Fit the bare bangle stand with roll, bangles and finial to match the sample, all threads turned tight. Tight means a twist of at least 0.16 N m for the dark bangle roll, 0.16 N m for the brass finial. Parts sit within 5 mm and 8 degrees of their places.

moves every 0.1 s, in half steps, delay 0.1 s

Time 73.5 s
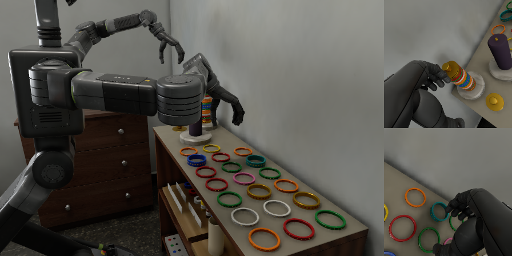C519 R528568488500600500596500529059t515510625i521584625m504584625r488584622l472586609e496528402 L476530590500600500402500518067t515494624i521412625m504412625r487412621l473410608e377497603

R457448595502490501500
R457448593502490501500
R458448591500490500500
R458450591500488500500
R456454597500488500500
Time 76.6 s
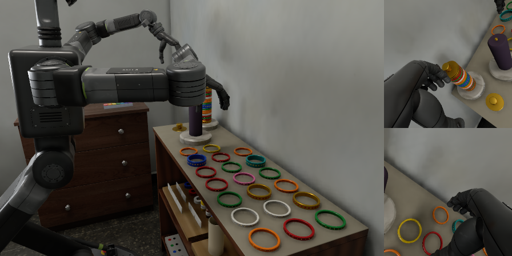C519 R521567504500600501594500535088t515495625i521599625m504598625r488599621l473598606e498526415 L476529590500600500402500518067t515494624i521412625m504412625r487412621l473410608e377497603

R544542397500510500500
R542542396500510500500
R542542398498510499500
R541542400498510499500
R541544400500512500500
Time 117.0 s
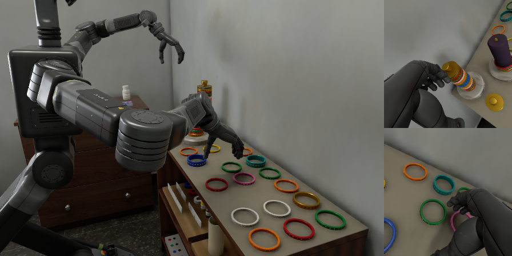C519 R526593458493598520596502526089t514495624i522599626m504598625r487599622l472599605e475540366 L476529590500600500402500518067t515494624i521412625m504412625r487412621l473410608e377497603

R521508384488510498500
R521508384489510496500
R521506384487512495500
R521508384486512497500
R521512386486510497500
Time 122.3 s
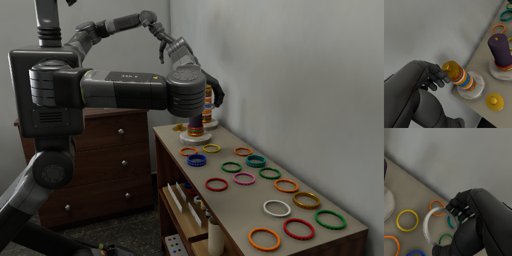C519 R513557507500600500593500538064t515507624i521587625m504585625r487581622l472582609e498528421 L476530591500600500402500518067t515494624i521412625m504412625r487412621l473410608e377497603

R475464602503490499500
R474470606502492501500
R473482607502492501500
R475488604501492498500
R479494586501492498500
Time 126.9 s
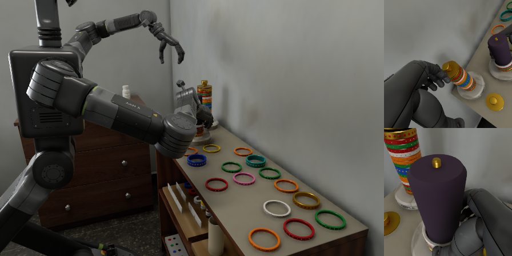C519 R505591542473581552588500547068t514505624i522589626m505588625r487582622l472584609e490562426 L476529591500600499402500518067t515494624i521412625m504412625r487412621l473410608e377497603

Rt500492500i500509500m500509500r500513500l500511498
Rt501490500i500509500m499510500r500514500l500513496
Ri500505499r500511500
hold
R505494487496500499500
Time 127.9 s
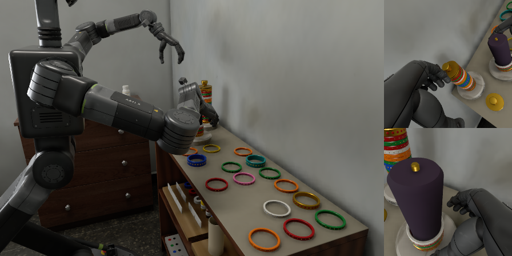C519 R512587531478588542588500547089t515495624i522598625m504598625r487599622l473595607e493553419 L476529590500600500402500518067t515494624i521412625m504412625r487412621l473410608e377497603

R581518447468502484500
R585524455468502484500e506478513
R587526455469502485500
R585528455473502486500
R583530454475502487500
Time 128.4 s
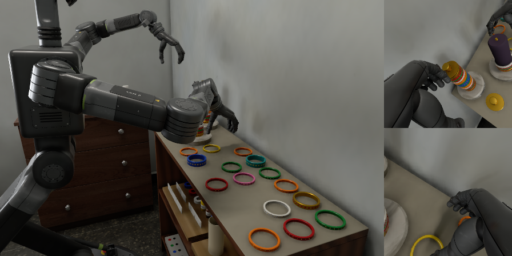C519 R533593517491598517589501545089t515495624i522598625m504598625r487599622l473595607e495547421 L476529591500600500402500518067t515494624i521412625m504412625r487412621l473410608e377497603

R582534456479502488500
R572532460483502489500
R557526468486502491500
R535516479
R516506491497500497500
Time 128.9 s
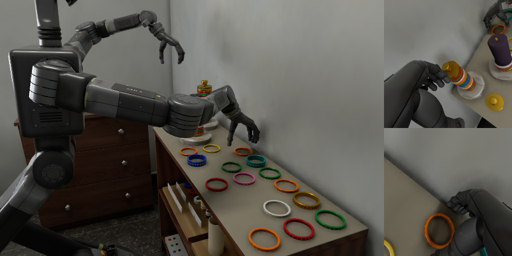C519 R552601507499600501590501544089t515495624i522598625m504599625r487599622l473595607e495546425 L476529590500600500402500518067t515494624i521412625m504412625r487412621l473410608e377497603

R501500496
hold
hold
R499518497t500503500i499496500m500496500r500498500l500496502
R498538495t500508500i499490500m500491500r500492500l500494502
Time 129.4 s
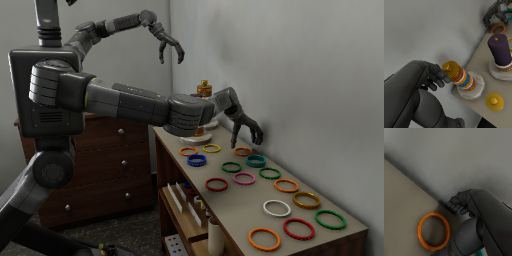C519 R553601507500600500590500544088t515495624i522598625m504598625r487599622l473595607e495547425 L476529590500600500402500518067t515494624i521412625m504412625r487412621l473410608e377497603

R498544495t500512500i500487500m500487500r500489500
R499532497t500511500i500494500m500494500r500489500l500495501
R498516499t500504500i500495500m500495500r500496500
Rt500503500m500500501r500494500l500495500
Rt501508500i500492500m500498500
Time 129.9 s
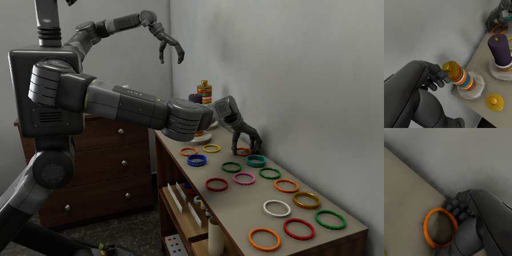C519 R553609507500600500590500544068t515504624i521588625m504587625r487586622l473586609e494550426 L476529590500600500402500518067t515494624i521412625m504412625r487412621l473410608e377497603

Rt501510500
Rt501512500i500491500m500497500r500497500l499499500
R497498497t501513500i500490500m500496500
R497476497t501514500i499489500l500499500
R496448499t501515500i499488500m500496500r500499500l500499500
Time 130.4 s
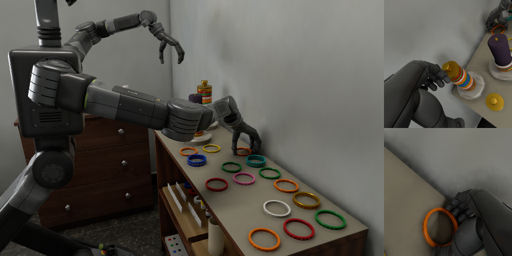C519 R552608507500600500590500544065t515506624i521587625m504585625r487580622l472582609e494549425 L476530591500600500402500518067t515494624i521412625m504412625r487412621l473410608e377497603

R486418508t501517499i499487500
R472406517t501518499
R457404529t501519499i500486500
R448408536500498500500t501520498i500485499m501496499
R442410541e504466523
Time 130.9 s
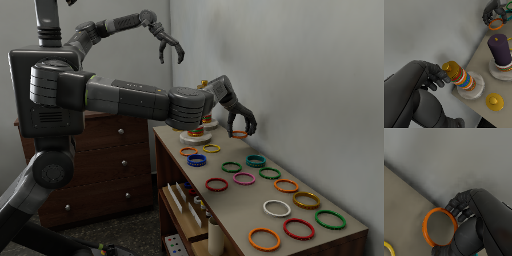C519 R545587512500600501590500544064t515507624i521587626m504585625r487580622l472582609e497540425 L476529590500600500402500518067t515494624i521412625m504412625r487412621l473410608e377497603

R442410541e503466531
R440410542500498500500
R441410540t502518499i499487499m500496500
R441410540t502516500i499488500
R440412542499498502500m500497500
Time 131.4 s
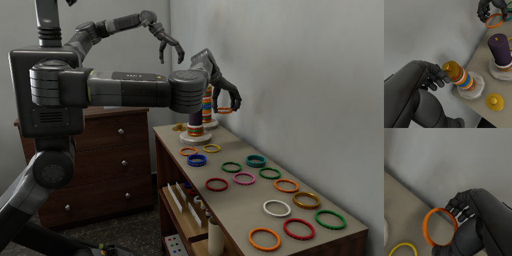C519 R531565523501600501589499545064t516506624i521587625m504585625r487580622l472582609e497530433 L476529591500600500402500518067t515494624i521412625m504412625r487412621l473410608e377497603

R434424546t501515500
R425436553t501517499i499486499m500496499
R417458559500498500500t501520499i499485499
R417478559t501521498i499484499m500495499
R428492550i499485499m500496500
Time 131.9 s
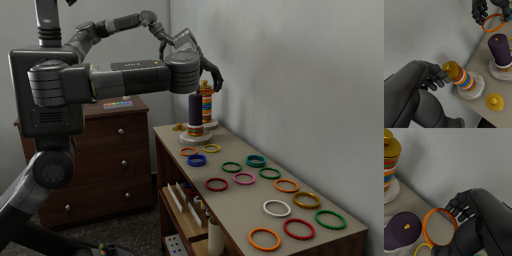C519 R512552537500600500588500547064t516506625i521587625m504584625r487580622l472582609e494521447 L476529591500600500402500518067t515494624i521412625m504412625r487412621l473410608e377497603

R446496538e483502547
R470498519
Rt501519499i500485499
R499498497t501518499i500486499
hold
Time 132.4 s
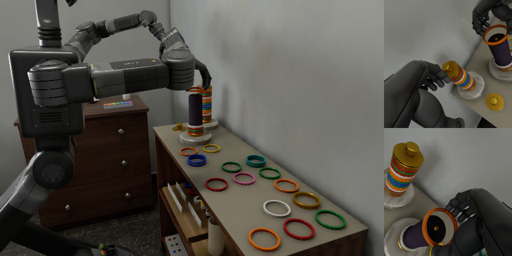C519 R505552542500600500588500547064t516507625i521587625m504584625r487580622l472582609e492521453 L476529590500600500402500518067t515494624i521412625m504412625r487412621l473410608e377497603

Rt500517499
R499506497t500516499m501497499
R501524498i499487499
R501538498
R501540498m500497500
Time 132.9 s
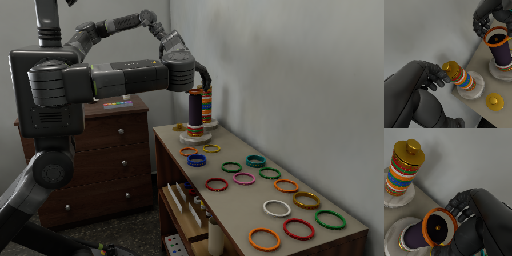C519 R505556542500600500588500547064t515506624i521587625m504585625r487580622l472582609e492524452 L476529591500600500402500518067t515494624i521412625m504412625r487412621l473410608e377497603

R500532496506500502500
R500524494514500507500
R501522492525500513500
R501522492531500515500t501515500i499488500
R503524492534500517500
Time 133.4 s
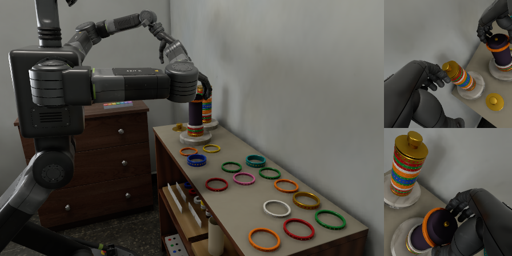C519 R505563542493599514588500547065t515506624i521587625m504585625r487580622l472582609e494532445 L476529590500600500402500518067t515494624i521412625m504412625r487412621l473410608e377497603

R503526492534500517500
R503526491534500519500t501518499i500487500
R501526492534500519500t502521498i500485499m500496499
R501528492534500519500t502522498
R501530492534500517500
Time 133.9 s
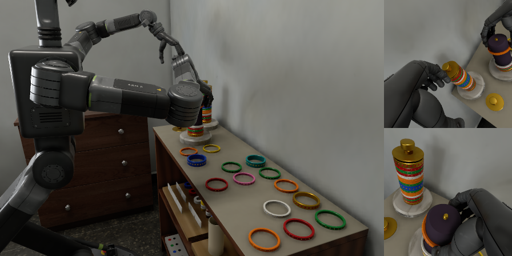C519 R506570542478588541588500547064t515506624i521587625m504584624r487580622l472582609e495546432 L476529590500600500402500518067t515494624i521412625m504412625r487412621l473410608e377497603

R500544494529500515500t501520499e482568461
R500572496t501519499i499486499m501496500
R499586497
R498578499t500518499
R498548499
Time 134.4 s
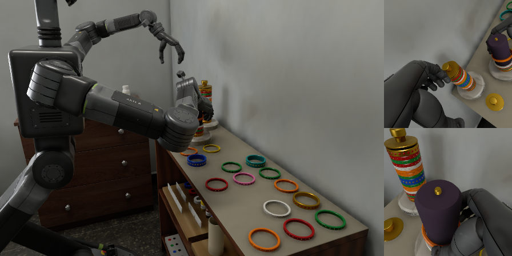C519 R506586542472581552588500547064t516506625i521587625m504584624r487580622l472582609e491559426 L476529591500600500402500518067t515494624i521412625m504412625r487412621l473410608e377497603

R498522499m500497500
R499506497502500501500
R499500497
hold
Rt500514500i500490500
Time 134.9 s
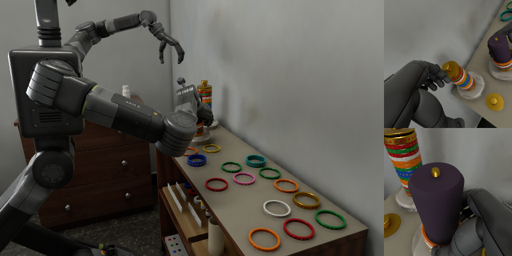C519 R506588542472581552588500547064t516506625i521587625m504584624r487580622l472582609e490561426 L476529590500600500402500518067t515494624i521412625m504412625r487412621l473410608e377497603

Rt500505500i500497500m500499500
Rt500499500i500501500m500501500r500501500l500501500
Rt500499500i500501500r500502500l500502500
Rt500499500i500502500m500502500r500503500l500503500
Rt500498500i500502500m500503500r500503500l500503500
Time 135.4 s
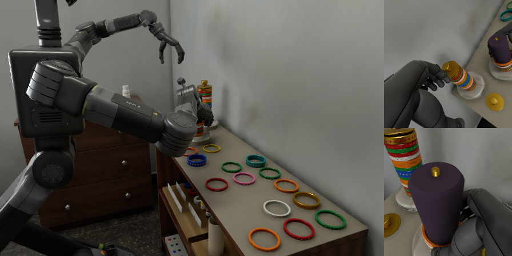C519 R506589542472581552588500547068t515504624i521589625m504586624r487582622l472584609e490561426 L476529591500600500402500518067t515494624i521412625m504412625r487412621l473410608e377497603

Rt500495500i500505500m500507500r500507500l500506500
Rt500491500i500509500m500511501r500515500l501512497
Rr500514500
Rm500505500l500507497
R500496494499500497500
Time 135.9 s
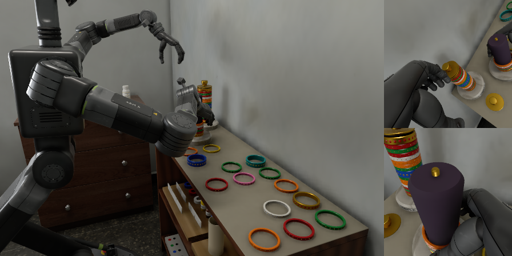C519 R506589542472581552588500547088t515495624i521599625m504598625r487598622l473597606e490561426 L476529590500600500402500518067t515494624i521412625m504412625r487412621l473410608e377497603

R511488476493500495500
R523478455488500493500t500501500
R536472430482500491500
R547474413479500488500
R555486407481500489500
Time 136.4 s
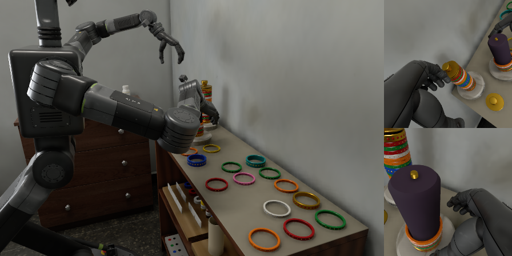C519 R513585529478588543588500547088t515495624i521599625m504598625r487598622l472598606e493554418 L476529590500600499402500518067t515494624i521412625m504412625r487412621l473410608e377497603

R562498408482500491500
R563508410485500494500
R565510409488500493500
R564514408488502493500
R564512408488502493500
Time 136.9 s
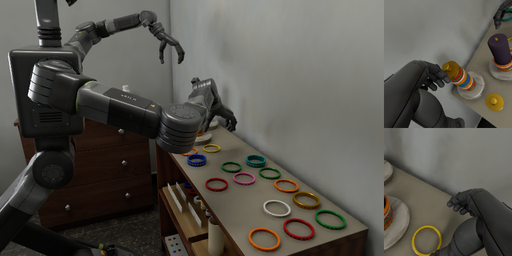C519 R529587506484594531589500546088t515495624i521599625m504598625r487598622l472598606e493548403 L476529590500600500402500518067t515494624i521412625m504412625r487412621l473410608e377497603

R563512410488502493500
R565510411488500493500
R565512409486500493500
R565512411488500493500
R563514410488502493500
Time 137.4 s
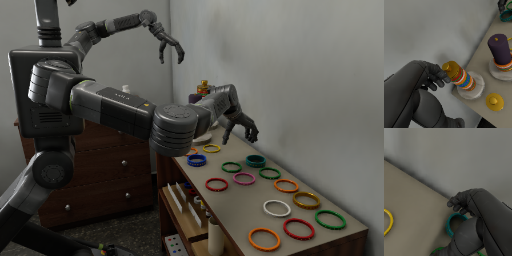C519 R545590484489597521589500546088t515495624i521599625m504598625r487598622l472598606e491545393 L476529590500600500402500518067t515494624i521412625m504412625r487412621l473410608e377497603

R564514408488502493500
R563512410488502493500
R563512410488502493500
R563514410488502493500
R563516410488502493500
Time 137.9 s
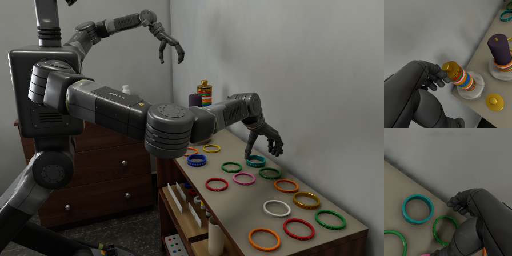C519 R562594461495599510590500545088t515495624i521599625m504598625r487598622l472598606e489543387 L476529590500600500402500518067t515494624i521412625m504412625r487412621l473410608e377497603

R562522412488500493500
R560526418488500493500
R548528433489500494500
R533524450493502495500
R517514472
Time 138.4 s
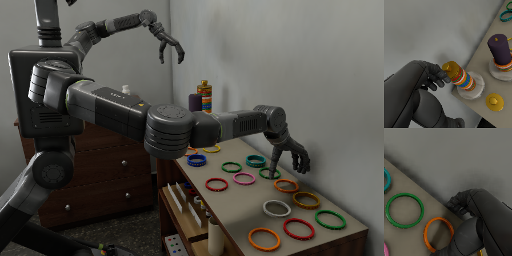C519 R575601443499600501590500544088t515495624i521599625m504598625r487598622l472598606e489544388 L476529590500600500402500518067t515494624i521412625m504412625r487412621l473410608e377497603

hold
R501498498498500499500
hold
hold
R496516499t500505500i500494500m500494500r500496500l500495502
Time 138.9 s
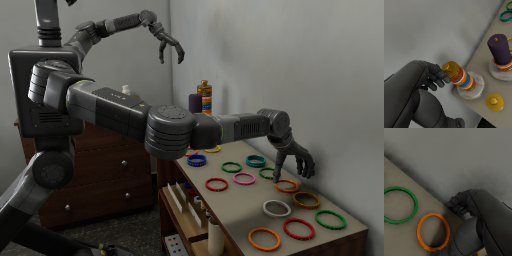C519 R576602442499600500590500544088t515495624i521599625m504598625r487598622l472598606e489544389 L476529590500600500402500518067t515494624i521412625m504412625r487412621l473410608e377497603

R494534498t500511500i500488500m500488500r500490500l500490504
R494542498t499511500i500488500m500487500r500489500l500490503
R496530499t499501500i500499500m500499500l500497501
R497518501t500508500i500496500m500498500r500495500l500499500
Rt500502500i500498500m500499500l500500499
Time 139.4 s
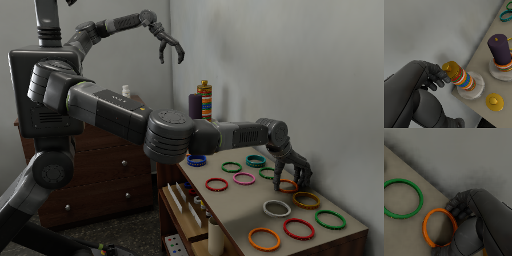C519 R576609442500600500590500544068t515505625i521588625m504587625r487586622l473585610e489547389 L476529590500600500402500518067t515494624i521412625m504412625r487412621l473410608e377497603

Rt501509500i499493500m500496500r500495500l500498499
Rt501516499i499490500m501495500l499500498
Rt501521499i499488500m501494500
R496498499
R496474499t501520498i500486499m500493499r500498500l500500499
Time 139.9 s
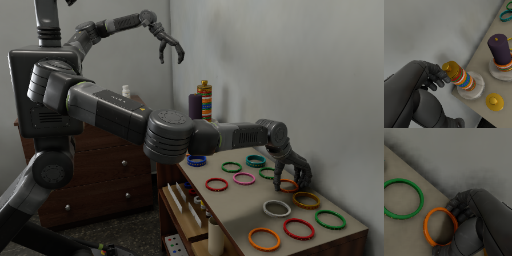C519 R576609442500600500590500544064t515508625i521588625m504586625r487581622l472583609e489547390 L476529590500600500402500518067t515494624i521412625m504412625r487412621l473410608e377497603

R494446504l500499500
R482422525m500493499
R463420548
R447430570500498500500t501518499i499488500m500495500
R441442580t501516499i499490500
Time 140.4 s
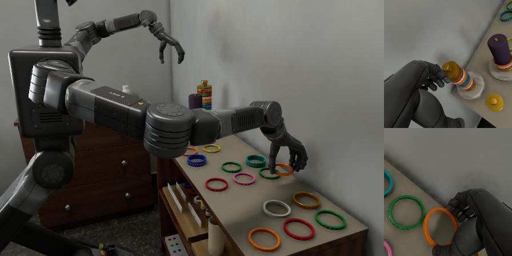C519 R570593450500600500590500544064t515507624i521587625m504585625r487580622l472582609e489541387 L476529590500600500402500518067t515494624i521412625m504412625r487412621l473410608e377497603

R438448588t501515499
R438448588
R435448589t501514500
R436448587500498500500m501496500
R436448587
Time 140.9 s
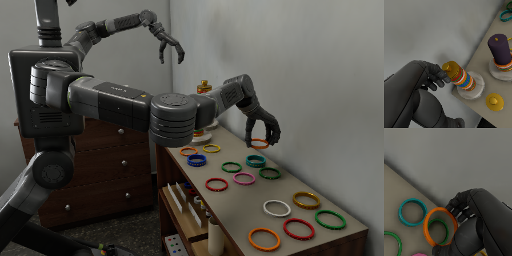C519 R554581472500600500589500545064t515507625i521587625m504585625r487580622l472582609e492538392 L476529590500600500402500518067t515494624i521412625m504412625r487412621l473410608e377497603

R436448587t501517499i500489500m501495499
R436448587t501519499i500488500m500494499
R439450586t501520498i500487499
R436448587
R437450585500498500500
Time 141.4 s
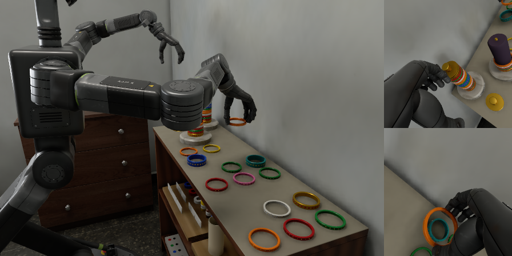C519 R539569494500600500589500545063t515507625i522587625m504585625r487580622l472582609e497533407 L476529590500600500402500518067t515494624i521412625m504412625r487412621l473410608e377497603

R436446587t501518499i499488500
R439448586t501517499i499489500m500495499
R437448583t501515499
R437450585502498501500
R436456587i500489500e492478591
